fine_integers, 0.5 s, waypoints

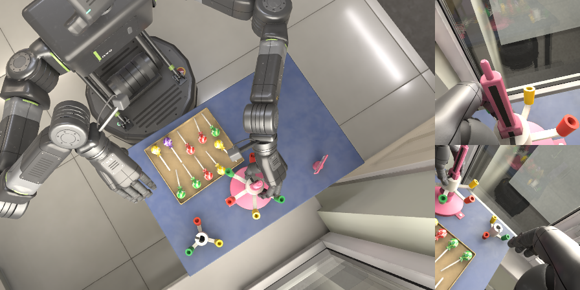R 470 -183 1029, 0 0 -100, 100 0 0, 96, tips 15 -12 123, 21 106 124, 4 106 125, -13 107 122, -28 104 102. L 690 21 911, 1 -41 -91, -100 -2 0, 40, tips 16 -19 124, 24 -74 125, 6 -74 125, -10 -43 56, -22 -42 51. Camera 667 -87 1899, -13 10 -99, 67 74 -1
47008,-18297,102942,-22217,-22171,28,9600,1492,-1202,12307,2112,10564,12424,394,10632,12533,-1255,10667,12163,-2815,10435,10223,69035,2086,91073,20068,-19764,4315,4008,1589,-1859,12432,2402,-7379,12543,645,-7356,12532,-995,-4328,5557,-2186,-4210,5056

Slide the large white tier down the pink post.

47006,-18293,102935,-22225,-22184,32,9600,1492,-1200,12307,2112,10562,12425,393,10631,12533,-1256,10666,12164,-2815,10434,10224,68925,2095,88471,20071,-19760,4313,2514,1778,-4066,11925,2249,-6242,12319,629,-6325,12212,-1007,-4352,5542,-2147,-4211,5047
